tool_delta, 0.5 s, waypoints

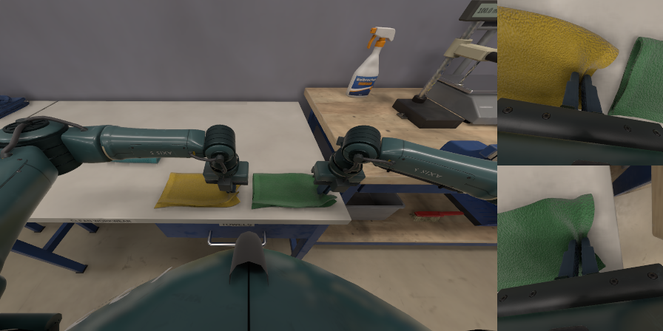R 228 416 302, 0 98 17, 100 1 -5, 7. L -55 416 306, 2 98 18, 100 0 -6, 6. Base. Head 0 46. Camera 1255, 0 72 70, 100 0 0

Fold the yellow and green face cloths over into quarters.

R501495489500499500499 L502494490501499500501 B500500500 E500500
